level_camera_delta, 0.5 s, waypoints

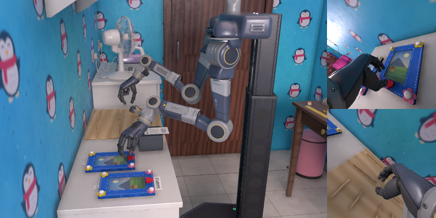R -193 499 1568, 0 100 0, -97 0 -24, 23, tips 15 28 124, 24 66 126, 6 66 125, -10 40 66, -21 39 60. L -157 590 1146, -17 97 -20, 62 26 74, 30, tips 15 -25 124, 24 -69 125, 6 -69 125, -10 -41 64, -21 -39 59. Base. Camera 640, 0 33 94, 100 0 0

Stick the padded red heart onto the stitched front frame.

R500500500500500500501t500500500i500500500m500499500r500500500l500500499 L500506501t500500500i500500500m500501500r500501501l501500500 B500500500
